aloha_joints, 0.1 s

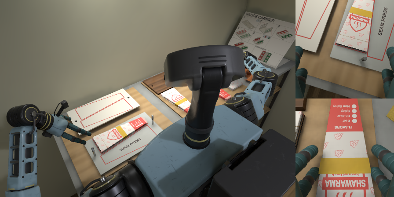R joints 53 81 -61 41 -58 54 -143, 476 -725 838, 62 0 -79, -1 -100 0, 73, tips 19 -45 131, 19 45 132, -19 47 131, -19 -46 131. L joints 39 50 -12 110 -88 102 -124, 463 221 971, 15 -55 -82, -96 -26 0, 112, tips 19 66 131, 19 -66 131, -19 -66 131, -19 66 131. Torso joints 601. Base. Camera -144 270 1562, 64 -42 -64, -58 -81 -4
[0.683, 0.875, -0.208, 1.922, -1.543, 1.773, -2.161, 1.00, 0.019, 0.066, 0.131, 0.019, -0.066, 0.131, -0.019, -0.066, 0.131, -0.019, 0.066, 0.131, 0.921, 1.410, -1.059, 0.709, -1.006, 0.947, -2.504, 0.66, 0.019, -0.045, 0.131, 0.019, 0.045, 0.132, -0.019, 0.047, 0.131, -0.019, -0.046, 0.131, 0.601, 0.000, 0.000, 0.000]

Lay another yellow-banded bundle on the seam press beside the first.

[0.682, 0.876, -0.207, 1.923, -1.543, 1.773, -2.161, 1.00, 0.019, 0.066, 0.131, 0.019, -0.066, 0.131, -0.019, -0.066, 0.131, -0.019, 0.066, 0.131, 0.940, 1.433, -1.055, 0.741, -1.030, 0.962, -2.475, 0.66, 0.019, -0.045, 0.131, 0.019, 0.046, 0.132, -0.019, 0.042, 0.132, -0.019, -0.041, 0.131, 0.601, 0.000, 0.000, 0.000]
